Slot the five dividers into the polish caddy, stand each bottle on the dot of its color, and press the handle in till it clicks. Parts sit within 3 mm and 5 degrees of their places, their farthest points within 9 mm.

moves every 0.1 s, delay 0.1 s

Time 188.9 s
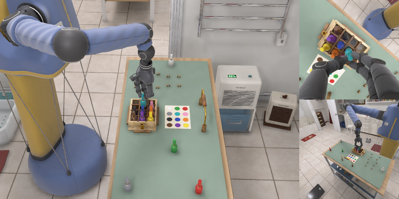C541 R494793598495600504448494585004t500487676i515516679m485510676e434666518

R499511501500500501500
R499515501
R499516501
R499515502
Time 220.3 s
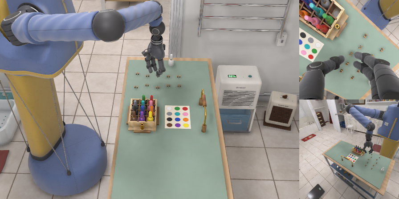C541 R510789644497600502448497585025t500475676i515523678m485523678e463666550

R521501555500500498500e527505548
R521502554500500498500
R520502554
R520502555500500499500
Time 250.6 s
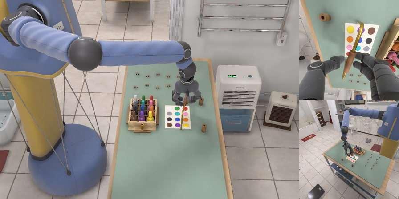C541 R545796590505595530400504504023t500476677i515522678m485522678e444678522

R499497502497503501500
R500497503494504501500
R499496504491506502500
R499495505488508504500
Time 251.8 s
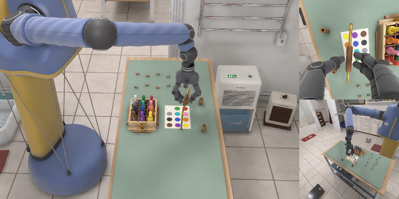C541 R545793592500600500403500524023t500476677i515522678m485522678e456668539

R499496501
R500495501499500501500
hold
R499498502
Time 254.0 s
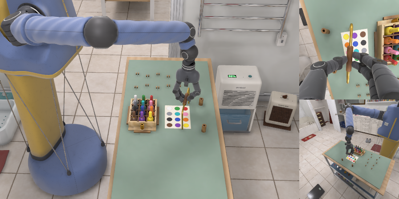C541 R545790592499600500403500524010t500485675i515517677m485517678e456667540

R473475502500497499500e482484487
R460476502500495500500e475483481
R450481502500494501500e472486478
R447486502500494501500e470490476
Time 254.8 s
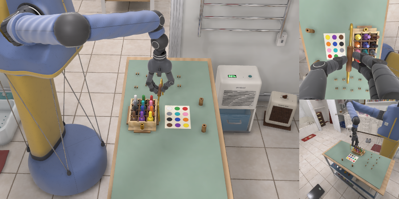C541 R510777592501600499400501510010t500485675i515517677m485517678e435655525

R451502502500495501500
R466506502
R482509502
R494507502
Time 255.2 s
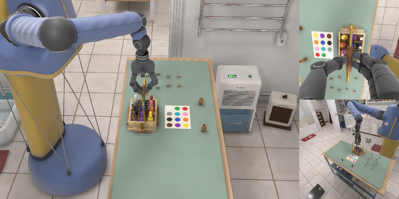C541 R493779592501600499400501504010t500485675i515517677m485517678e425656517

hold
R499499501
hold
hold
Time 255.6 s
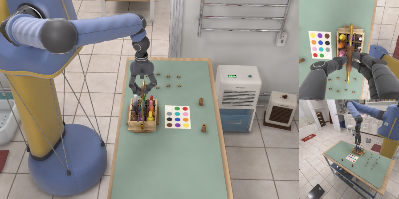C541 R492780592500600499400500504010t500485675i515517677m485517678e425657516

Rt500535479i500469484m500467483
R500499502500499501500
R501500502499499504500
R501500502499500505500
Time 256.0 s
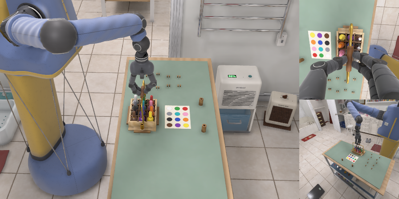C541 R492781592498600499400498503010t500484675i515517677m485517678e426656517

R502500503499500506500
R501500502
R500501501500500502500
R499501501
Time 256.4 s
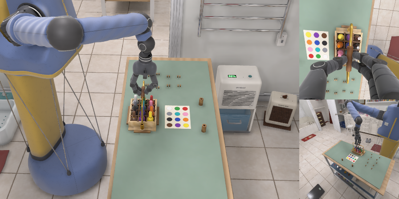C541 R493781593493600499400493503010t500484675i515517677m485517678e430656520

R499502501
R499503502
R499504502
R499505502
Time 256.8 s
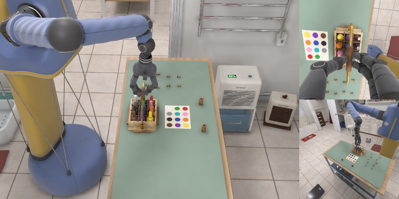C541 R493783593492600499400492504010t500484675i515517677m485517678e431658520

R499505501
R499503501
hold
hold
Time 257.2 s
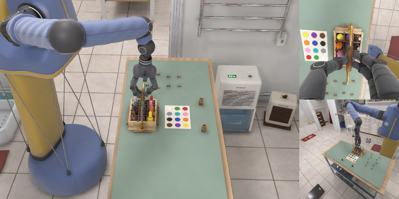C541 R493785593492600499400492504010t500484675i515517677m485517678e431659520

hold
R500503501
R500508501e503504500
R499509502
R499507502
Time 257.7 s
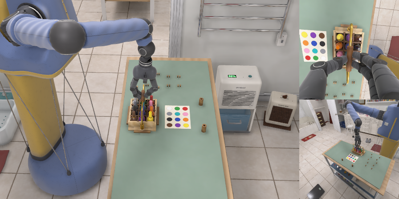C541 R493788593492600499400492504010t500484675i515517677m485517678e432660520

R499506501
R499505501
R499504501
R499504502
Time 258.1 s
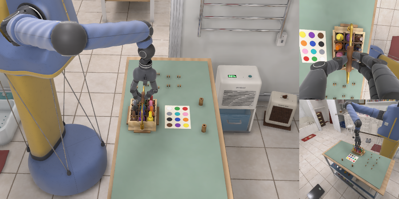C541 R493790592492600499400492504010t500485675i515517677m485517678e433661520

R499506502t500534480i500468484m500467482
R499507501
R499508501
R499509502t500536478i500469485m500469484
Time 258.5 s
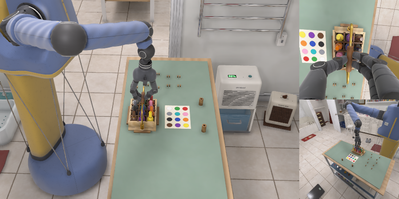C541 R493790592492600499400492504010t500485675i515517677m485517677e433662519

R499509502
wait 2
R499506502
R499503502
R499500502
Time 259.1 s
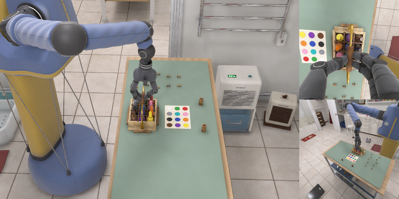C541 R493790592492600499400492504010t500485674i515517677m485518677e433662520

R499497502
R499497502
hold
R499497502
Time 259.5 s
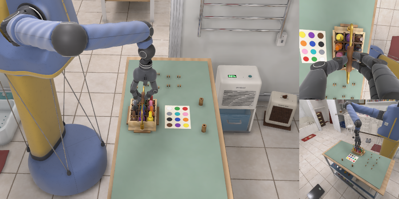C541 R493790592492600499400492504010t500485674i515517677m485517677e433662520

hold
Rt500528485i500476489m500476489
R499498502t500510496i500492497m500491497
Rt500499500i500501500m500501500
R499499502t500498500i500502500m500502500
R499500502t500498500i500503500m500503500
Rt500497500i500504500m500504500
R499499501t500486500i500512500m500512500
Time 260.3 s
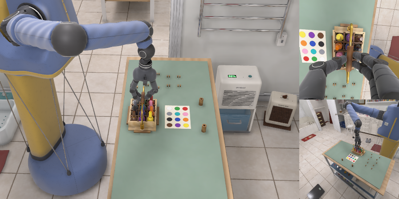C541 R493790593492600499400492504016t500482675i515520678m485520678e433662519

R499498501t500477501i500517500m500517500
R500496501t500483501
R500492501
R499485502
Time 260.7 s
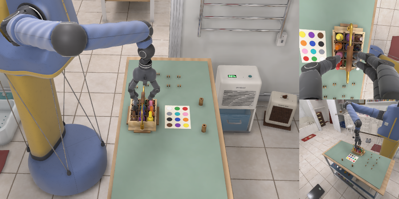C541 R493790593492600499400492504052t500461676i515536678m485536678e432661519

R498474502e491485501
R498463502e488479502
R495456504e485477502
R490456508e484478502
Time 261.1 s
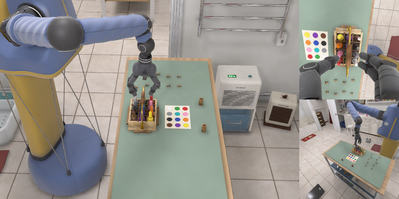C541 R492780593492600499400492504055t500461676i515538678m485538678e429655520

R482465512
R477477516e488481504
R480489514e492481506
R485495511e494485506
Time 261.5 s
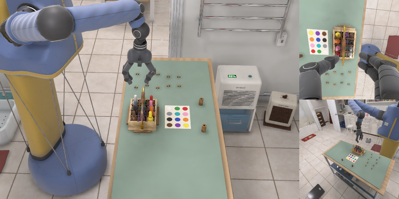C541 R485765598493600499400493504055t500461676i515538678m485538678e422643522

R492498506e497494502
R497499503
hold
hold
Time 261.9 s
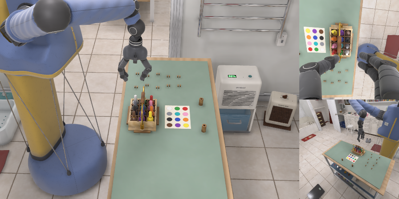C541 R482765599492600499400493504055t500461676i515538678m485538678e421641523

hold
hold
R499499502
R499499502
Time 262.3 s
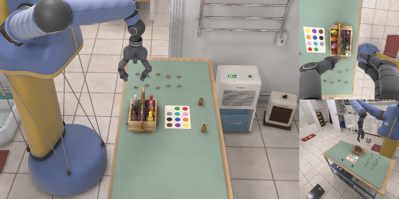C541 R482765599492600499400492504055t500461676i515538678m485538678e421641523

R499499502
hold
hold
hold
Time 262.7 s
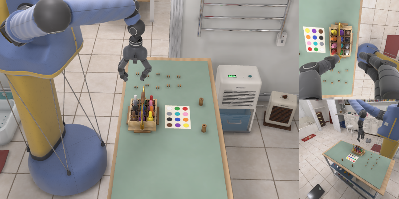C541 R482765600492600499400492504055t500461676i515538678m485538678e422641523

done
